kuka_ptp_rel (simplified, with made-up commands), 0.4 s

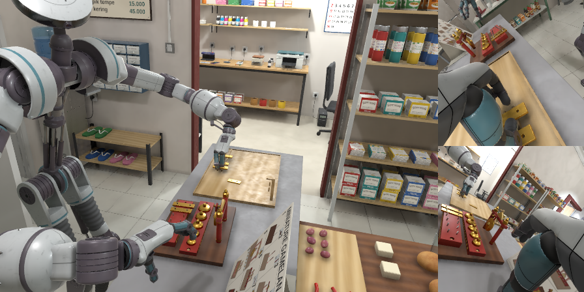R joints 22 50 -2 97 108 -66 -64, 620 -355 994, 22 43 -87, 37 79 49, 119, tips 21 -14 152, 30 130 154, 6 130 154. L joints 45 67 -48 96 108 -66 -76, 553 375 881, 0 -5 -100, -5 100 -5, 15, tips 24 -33 133, 26 -83 135, 9 -54 92. Torso joints 544. Base. Camera 909 -969 1620, -24 88 -41, 96 28 4

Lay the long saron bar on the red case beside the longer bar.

R: PTP_REL {A1 0.08, A2 -0.01, A3 -0.05, A4 -0.03, A5 -0.02, A6 -0.01, A7 0.02}
L: PTP_REL {A1 -0.02, A2 -0.20, A3 -0.02, A4 -0.30, A5 -0.07, A6 -0.02, A7 -0.18}
L: SET_index({index_x -0.7, index_y 1.5, index_z 0.1})
